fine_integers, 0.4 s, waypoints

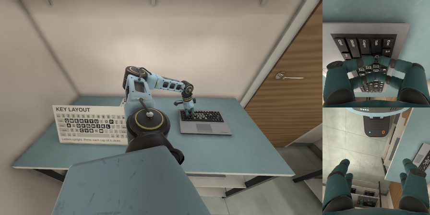R 285 -6 1236, 0 0 -100, 0 100 0, 112, tips 19 -66 131, 19 66 131, -19 66 131, -19 -66 131. L 386 564 825, 27 -7 -96, 26 97 0, 5, tips 19 10 109, 19 -11 110, -19 -6 107, -19 6 107. Base. Head 77 42. Camera 70 84 1375, 16 72 -68, 98 -22 0
28534,-619,123565,11,-31389,27,11170,1858,-6585,13116,1857,6569,13122,-1857,6568,13122,-1857,-6569,13122,38587,56409,82546,3768,28393,-514,522,1855,1047,10900,1857,-1095,10960,-1857,-635,10710,-1857,606,10742,0,0,0,13500,7403

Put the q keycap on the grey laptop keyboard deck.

28513,-627,123566,14,-31394,12,11170,1858,-6583,13116,1857,6567,13123,-1857,6567,13123,-1857,-6567,13123,38615,56417,82412,3854,28381,-517,1326,1855,1453,10903,1857,-1496,10952,-1857,-1049,10721,-1857,1022,10750,0,10,-2,13484,7402
